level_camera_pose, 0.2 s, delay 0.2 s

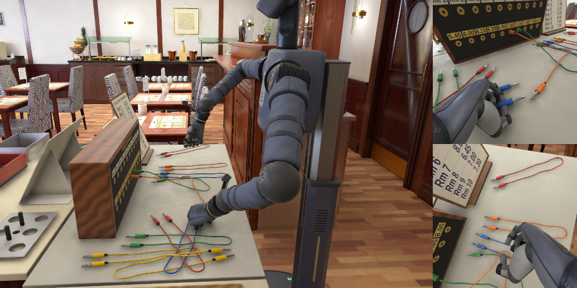R -148 494 1479, -43 65 -62, -5 67 74, 11, tips 17 28 106, 17 66 108, 7 43 74, -10 40 66, -21 39 59. L -44 639 1041, 9 86 51, 98 0 -18, 0, tips 18 -38 105, 19 -60 107, 6 -44 64, -10 -41 57, -21 -41 52. Camera 635, 0 31 95, 100 -1 0
R463624620457565438495567574011t500500500i500500500m500500500r500500500l500500500 L489660510509586551598500482000t500500500i500500500m500500500r500500500l500500500

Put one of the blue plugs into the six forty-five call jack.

R463624620457565438495567574012l500500499 L489657510509586550599500483000t502485491i503516491m500499500r500500499
